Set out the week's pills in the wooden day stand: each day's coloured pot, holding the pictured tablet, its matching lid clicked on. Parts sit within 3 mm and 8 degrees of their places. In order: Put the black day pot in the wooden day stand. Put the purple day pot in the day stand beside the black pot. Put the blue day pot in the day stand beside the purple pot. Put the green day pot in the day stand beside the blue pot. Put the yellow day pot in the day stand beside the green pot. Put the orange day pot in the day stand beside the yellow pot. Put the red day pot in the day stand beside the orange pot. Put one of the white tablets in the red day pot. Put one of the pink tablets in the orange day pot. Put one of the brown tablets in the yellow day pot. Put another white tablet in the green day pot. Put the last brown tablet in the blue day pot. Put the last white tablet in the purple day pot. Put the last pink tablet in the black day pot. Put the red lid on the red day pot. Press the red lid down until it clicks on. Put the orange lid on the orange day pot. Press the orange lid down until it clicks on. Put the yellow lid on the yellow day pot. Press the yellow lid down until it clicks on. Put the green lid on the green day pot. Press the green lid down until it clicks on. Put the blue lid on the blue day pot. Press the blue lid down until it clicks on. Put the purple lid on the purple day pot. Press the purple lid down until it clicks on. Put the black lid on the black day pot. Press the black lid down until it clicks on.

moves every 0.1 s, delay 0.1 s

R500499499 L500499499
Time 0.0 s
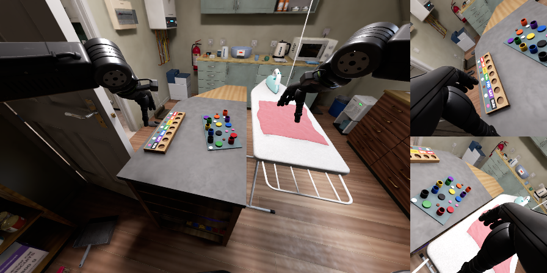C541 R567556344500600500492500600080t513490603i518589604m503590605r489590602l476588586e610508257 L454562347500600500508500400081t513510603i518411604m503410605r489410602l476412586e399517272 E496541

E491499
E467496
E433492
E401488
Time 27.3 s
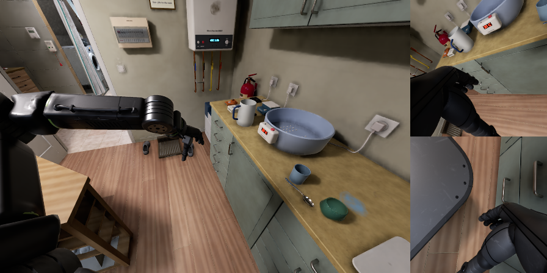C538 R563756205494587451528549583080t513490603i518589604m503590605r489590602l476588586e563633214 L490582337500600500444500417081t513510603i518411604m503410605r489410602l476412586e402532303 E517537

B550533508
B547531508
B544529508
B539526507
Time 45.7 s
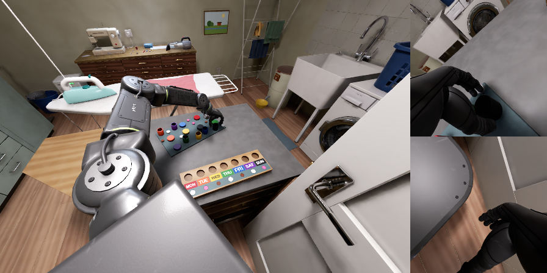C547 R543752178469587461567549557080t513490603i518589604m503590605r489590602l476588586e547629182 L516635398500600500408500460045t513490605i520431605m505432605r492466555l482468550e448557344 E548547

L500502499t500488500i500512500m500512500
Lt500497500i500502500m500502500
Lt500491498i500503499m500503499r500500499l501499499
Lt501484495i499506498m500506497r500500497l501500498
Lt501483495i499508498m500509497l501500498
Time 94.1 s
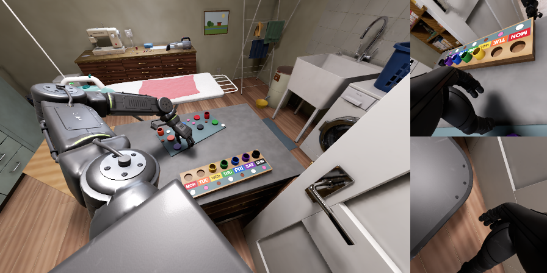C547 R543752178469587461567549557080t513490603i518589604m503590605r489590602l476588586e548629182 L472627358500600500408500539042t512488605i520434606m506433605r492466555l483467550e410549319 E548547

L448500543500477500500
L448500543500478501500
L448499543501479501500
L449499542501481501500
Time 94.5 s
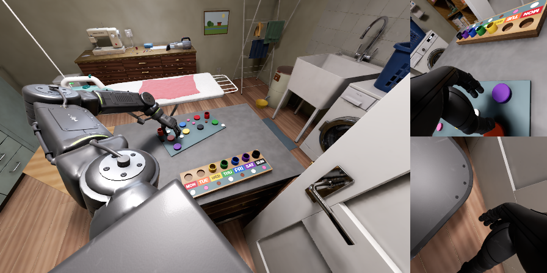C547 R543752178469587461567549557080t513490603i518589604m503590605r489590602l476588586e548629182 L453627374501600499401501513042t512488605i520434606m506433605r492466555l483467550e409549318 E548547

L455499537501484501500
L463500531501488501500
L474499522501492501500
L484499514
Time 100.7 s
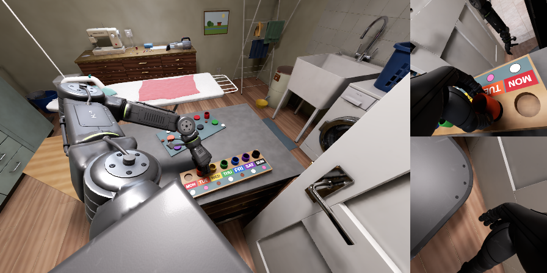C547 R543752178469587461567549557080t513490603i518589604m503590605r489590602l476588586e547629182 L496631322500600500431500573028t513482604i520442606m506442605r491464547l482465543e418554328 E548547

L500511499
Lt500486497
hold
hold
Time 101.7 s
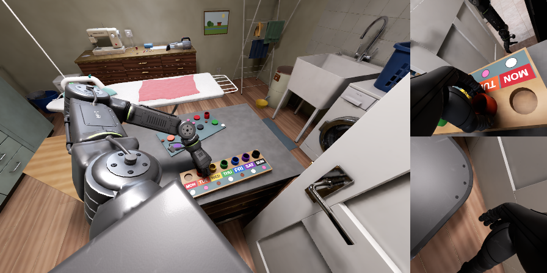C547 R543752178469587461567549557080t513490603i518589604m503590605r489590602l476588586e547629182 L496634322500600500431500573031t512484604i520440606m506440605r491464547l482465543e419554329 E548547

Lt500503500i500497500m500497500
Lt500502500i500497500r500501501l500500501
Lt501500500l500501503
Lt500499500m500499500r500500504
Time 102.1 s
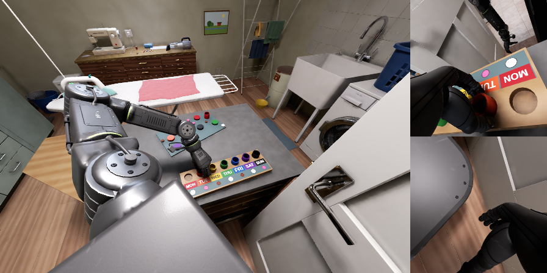C547 R543752178469587461567549557080t513490603i518589604m503590605r489590602l476588586e547629182 L496634322500600500431500573037t512486605i519437606m506437605r492465548l482466544e419554329 E548547

Lt500499500r500501503l501501505
Lr500501506
L500498499t500502500i501498500m500498500l501501503
L500494499i501497500m500497500r500500504
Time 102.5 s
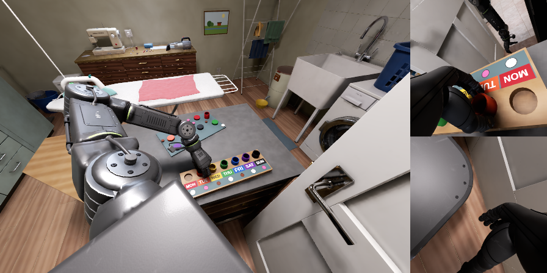C547 R543752178469587461567549557080t513490603i518589604m503590605r489590602l476588586e547629182 L496634322500600500431500573037t513486605i519436606m506436605r492466553l482467549e419554329 E548547

L500489500r500500502l500500501
L501485506500498500500
L502484513501495500500t500501500
L502486524500489500500
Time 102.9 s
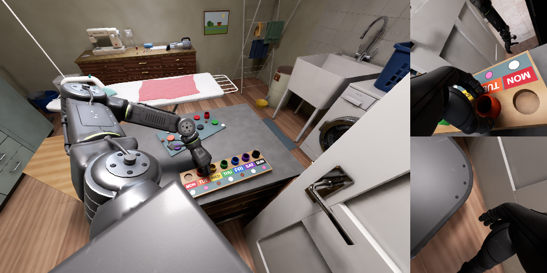C547 R543752178469587461567549557080t513490603i518589604m503590605r489590602l476588586e547629182 L496630324500600500430500571041t512487605i520433606m506433606r492466555l482467550e418553328 E548547

L503490534500485500500
L503494542500481500500
L504497545501478500500
L504498544501477500500
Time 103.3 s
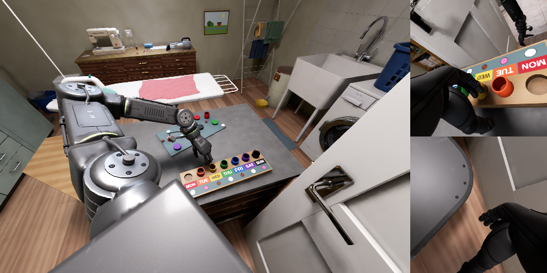C547 R543752178469587461567549557080t513490603i518589604m503590605r489590602l476588586e547629182 L497627339500600500414500552042t512488605i520433606m506433606r492466555l482467550e418553327 E548547

L503499542501476500500
L503499540501476500500
L503499539501476500500
L503499538501476500500
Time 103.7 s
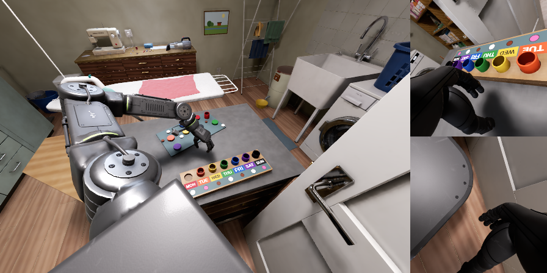C547 R543752178469587461567549557080t513490603i518589604m503590605r489590602l476588586e547629182 L498627354500600500403500525042t512488605i520433606m506433606r492466555l482467550e419553328 E548547

L503499537501476500500
L503499536501476499500
L503499535501477499500
L503499534501477500500
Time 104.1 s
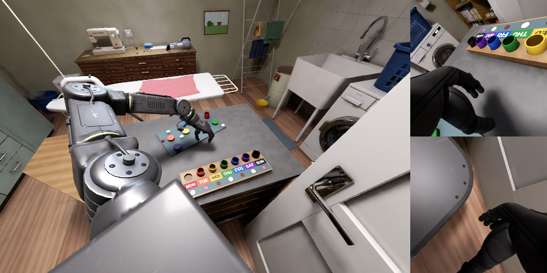C547 R543752178469587461567549557080t513490603i518589604m503590605r489590602l476588586e547629182 L499627365500600500400500500042t512488605i520433606m506433606r492466555l482467550e420554329 E548547

L503499534501476500500
L503499534501476500500
L503499534500476500500
L503499535501476500500
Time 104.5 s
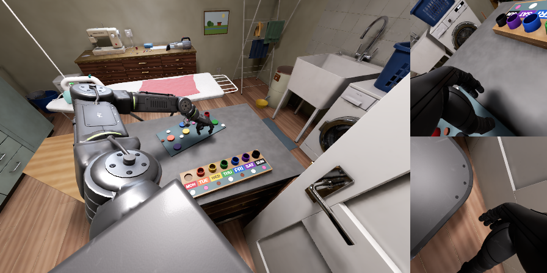C547 R543752178469587461567549557080t513490603i518589604m503590605r489590602l476588586e547629182 L500627378500600500404500472042t512488605i520433606m506433606r492466555l482467550e423556332 E548547

L503499535501476500500
L503499535501477500500
L504499535501477500500
L503499537501476500500e518505511
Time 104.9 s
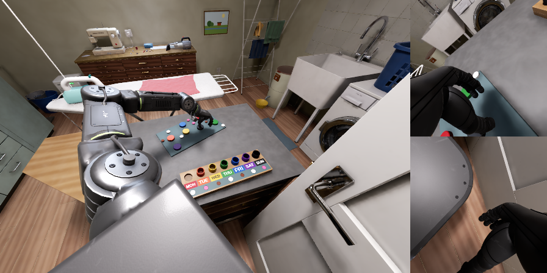C547 R543752178469587461567549557080t513490603i518589604m503590605r489590602l476588586e547629182 L501627391500600499416500446042t512488605i520433606m506433606r492466555l482467550e427558334 E548547

Re498500501 L503499538501476500500
L503499540501476500500
L504499541501476500500
L504498543501477500500
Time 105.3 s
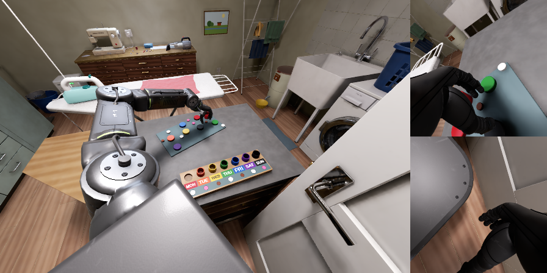C547 R543752178469587461566549557080t513490603i518589604m503590605r489590602l476588586e547629182 L502627407501600499438500422042t512488605i520433606m506433606r492466555l482467550e435560339 E548547

L504499544501477501500
L504499542501480501500
L503499538501483501500
L502498529501487501500
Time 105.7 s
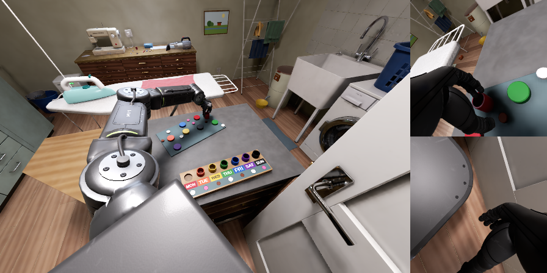C547 R543752178469587461566549557080t513490603i518589604m503590605r489590602l476588586e547629182 L503627420500600499456499410042t512488605i520433606m506433606r492466555l482467550e447564343 E548547

L502498519501492500500
L501499510501496500500
L500499504501498500500
hold
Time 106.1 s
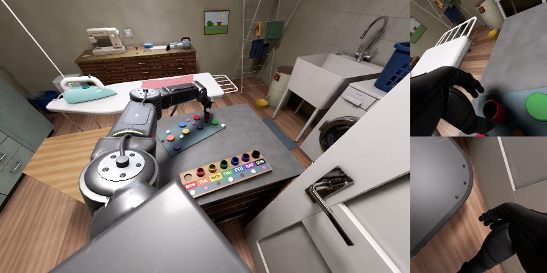C547 R543752178469587461567549557080t513490603i518589604m503590605r489590602l476588586e547629182 L504627425500600500463500407042t512488605i520433606m506433606r492466555l482467550e453565344 E548547

hold
hold
L500505498
L500511498
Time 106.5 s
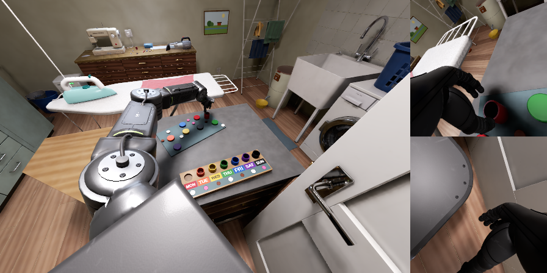C547 R543752178469587461567549557080t513490603i518589604m503590605r489590602l476588586e547629182 L504628425500600500463500407042t512488605i520433606m506433606r492466555l482467550e453565344 E548547

L500517498
L500518499e508505501
L500515499
L500510499t500497500i500504500m500503500
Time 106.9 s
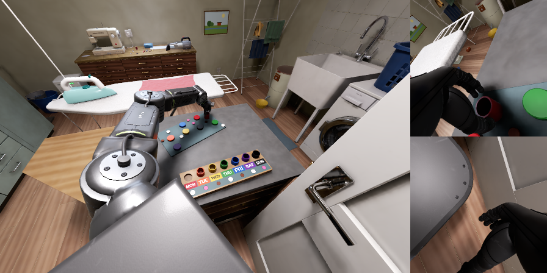C547 R543752178469587461567549557080t513490603i518589604m503590605r489590602l476588586e547629182 L504634425500600500463500407042t512488605i520433606m506433606r492466555l482467550e455567344 E548547

L500506499t500495500i500506500m500505500
Lt500495500i500506500m500506500
Lt500495500i500507500m500506500
Lt500496500m500505500
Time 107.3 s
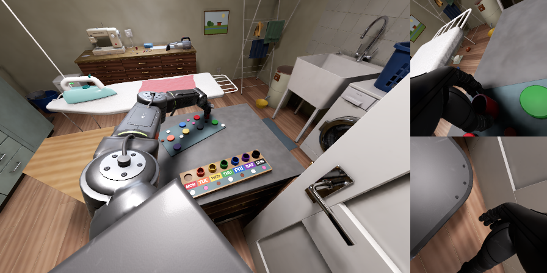C547 R543752178469587461567549557080t513490603i518589604m503590605r489590602l476588586e547629182 L504636425500600500463500407030t512483605i520441606m506440606r492466555l482467550e456568344 E548547

Lt500498499i499503499m500502499
Lt501492498i499504498m500503498r500500499l500500499
Lt501485497i499506498m499506498r500500497l500500498
Lt501483496i499507498m499507498l501500498
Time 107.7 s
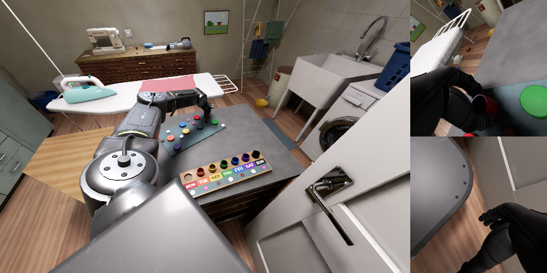C547 R543752178469587461567549557080t513490603i518589604m503590605r489590602l476588586e547629182 L504636425500600500463500407028t513482604i520442605m505440605r492466554l482467549e456568344 E548547

Li499508498l501500498
Lm500508497r500500498l501500498
L499498498i499509498r500500498
Lr500500498l500500498
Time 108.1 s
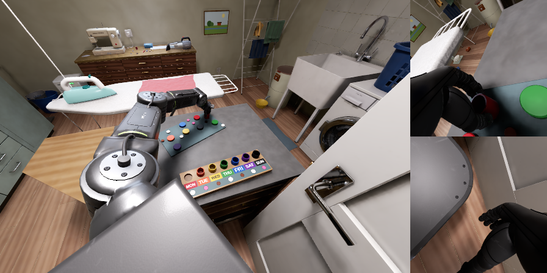C547 R543752178469587461567549557080t513490603i518589604m503590605r489590602l476588586e547629182 L504636425500600500463500407027t513481604i520442605m505441605r492466551l483467547e456568344 E548547

hold
Li499508498m500508498r500500498l500500498
hold
hold
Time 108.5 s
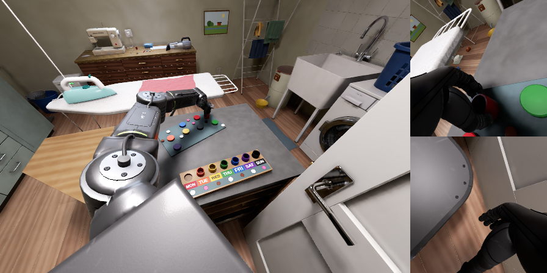C547 R543752178469587461567549557080t513490603i518589604m503590605r489590602l476588586e547629182 L504636425500600500463500407027t513482604i520443605m505441605r492466549l482467544e455568344 E548547

L500494498500501500500r500499498l500499499
L499488497500503500500
L498479491500507500500
L497473484500512500500
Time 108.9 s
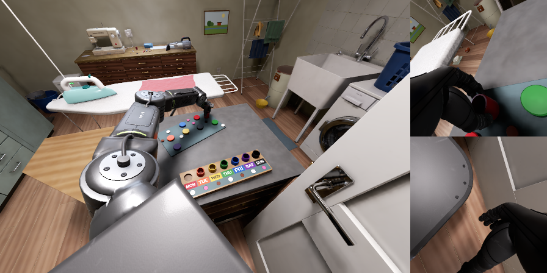C547 R543752177469587461567549557080t513490603i518589604m503590605r489590602l476588586e547629181 L503633424500600500460500408027t513482604i520443605m505441605r492465548l482466544e453566344 E548547

L495472473500517500500
L493474464500520500500t501482496i499509498m500509497r499499499l500499499
L492480458500523500500
L492487456500524500500
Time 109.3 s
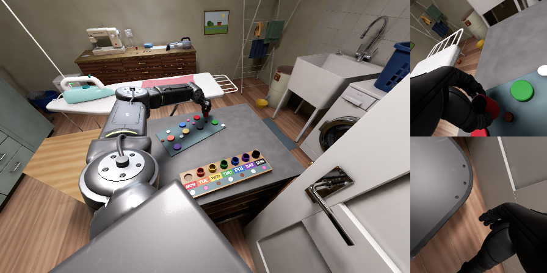C547 R543752178469587461567549557080t513490603i518589604m503590605r489590602l476588586e547629182 L501624414500600501441500420027t512481604i521443605m505441605r491465547l482465543e440561341 E548547

L492493456500524500500r500499500
L492497457499524500500
L492498458499524500500
L492499460499524500500
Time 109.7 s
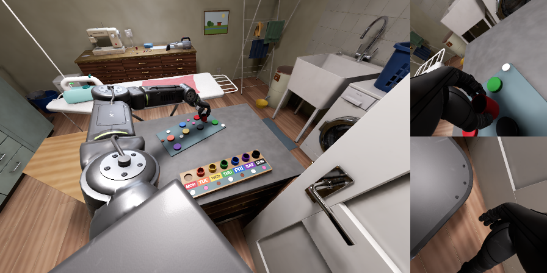C547 R543752178469587461567549557080t513490603i518589604m503590605r489590602l476588586e547629182 L498623399499600501420500440027t512481604i521443605m505441605r491464547l482465543e429558336 E548547

L493499461499525500500
L493499462499525500500
L493499463499524500500
L493499463499524500500
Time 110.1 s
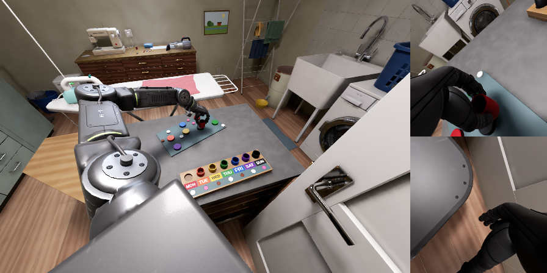C547 R543752178469587461567549557080t513490603i518589604m503590605r489590602l476588586e547629182 L496622385499600501405500469027t512481604i521443605m505441605r491464547l482465543e423555332 E548547

L493500463499524500500
L493500463499524500500
L493499463499525500500
L493499464499525500500
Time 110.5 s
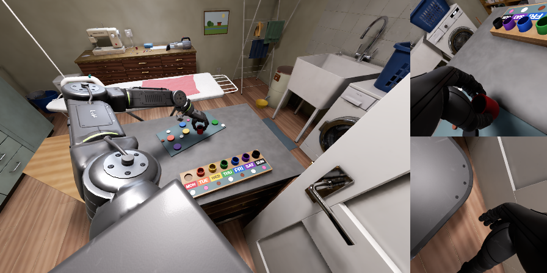C547 R543752178469587461567549557080t513490603i518589604m503590605r489590602l476588586e547629182 L494623374499600501400500494027t512481604i521443605m505441605r491464547l482465543e419553328 E548547

L493499464499525500500
L493500464499524500500
L493500463499524500500
L493500462499524500500
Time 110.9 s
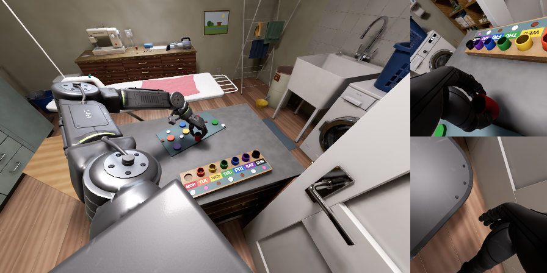C547 R543752178469587461567549557080t513490603i518589604m503590605r489590602l476588586e547629182 L491622362500600500403500523027t512481604i521443605m505441605r491464547l482465543e417551326 E548547

L493500462500524500500
L493499462500524500500
L493499461499524500500e494500494
L493499460499524500500
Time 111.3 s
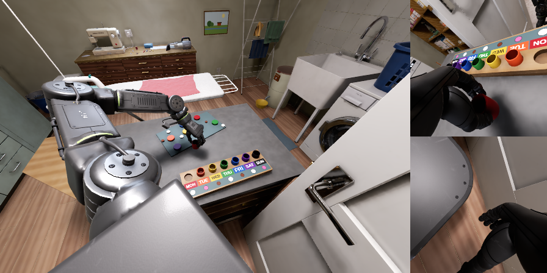C547 R543752178469587461567549557080t513490603i518589604m503590605r489590602l476588586e547629182 L489622349500600501413500550027t512481604i521443605m505441605r491464547l482465543e414550324 E548547

L492500458499525500500
L492500456499524500500
L492500454500524500500
L491499453500523500500
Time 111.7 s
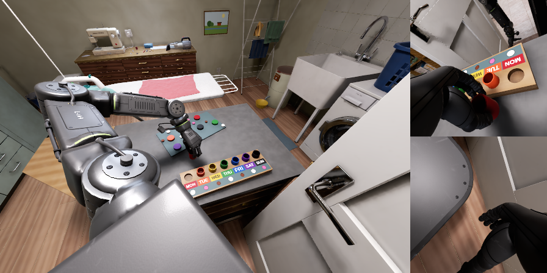C547 R543752178469587461567549557080t513490603i518589604m503590605r489590602l476588586e548629181 L486622334500600501431500573027t512481604i521443605m505441605r491464547l482465543e412549322 E548547

L491499455499521501500
L492499460499518501500
L495500469499513500500
L496500478500508500500
